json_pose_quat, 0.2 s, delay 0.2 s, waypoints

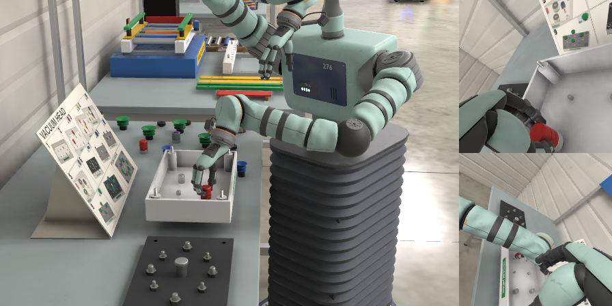R 341 35 338, 0 0 -100, 100 0 0, 81, tips 13 -10 103, 18 89 104, 3 90 105. L 599 26 93, 1 0 -100, -99 -11 -1, 19, tips 12 -23 104, 20 -54 105, 5 -55 105. Base. Camera 1602 1037 750, -68 -63 -37, -68 73 0
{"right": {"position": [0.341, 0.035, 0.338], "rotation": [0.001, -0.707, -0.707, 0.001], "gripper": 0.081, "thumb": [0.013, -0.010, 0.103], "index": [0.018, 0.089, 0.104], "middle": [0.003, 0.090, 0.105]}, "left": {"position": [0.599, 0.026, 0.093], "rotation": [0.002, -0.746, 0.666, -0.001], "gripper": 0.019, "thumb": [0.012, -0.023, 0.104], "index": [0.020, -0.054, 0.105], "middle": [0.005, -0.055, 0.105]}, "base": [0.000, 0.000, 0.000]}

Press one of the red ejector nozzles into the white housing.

{"left": {"position": [0.598, 0.027, 0.086], "rotation": [0.000, -0.746, 0.666, -0.001], "gripper": 0.005, "thumb": [0.012, -0.028, 0.103], "index": [0.019, -0.051, 0.104], "middle": [0.006, -0.052, 0.104]}, "base": [0.000, 0.000, 0.001]}
